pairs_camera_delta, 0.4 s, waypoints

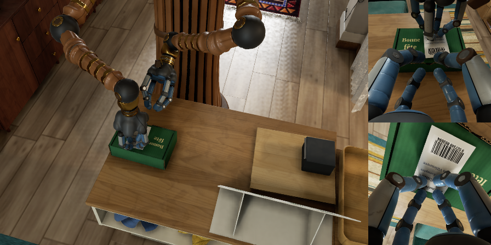R -194 76 1443, -2 64 77, 81 46 -37, 22, tips 0 -20 179, 23 0 179, 0 21 179, -22 0 179. L -126 -69 1497, -29 95 -14, -77 -32 -55, 30, tips 0 24 179, 25 0 179, 0 -25 179, -25 0 179. Base. Camera 2119, 1 -62 -78

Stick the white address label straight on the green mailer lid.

R: position x=+1 y=+5 z=+7 rotation rx=+0.2 ry=+0.1 rz=+0.0 grip=+14 thumb thumb_x=+0 thumb_y=-9 thumb_z=+4 index index_x=+6 index_y=+0 index_z=+3 middle middle_x=+0 middle_y=+5 middle_z=+3 ring ring_x=-4 ring_y=+1 ring_z=+2 | L: position x=+80 y=+24 z=-44 rotation rx=+0.0 ry=+0.0 rz=-0.1 grip=+1 thumb thumb_x=+0 thumb_y=+0 thumb_z=+0 index index_x=+0 index_y=+0 index_z=+0 middle middle_x=+0 middle_y=+0 middle_z=+0 ring ring_x=+0 ring_y=+0 ring_z=+0 | base forward=+0 left=+0 turn_left=+0.0
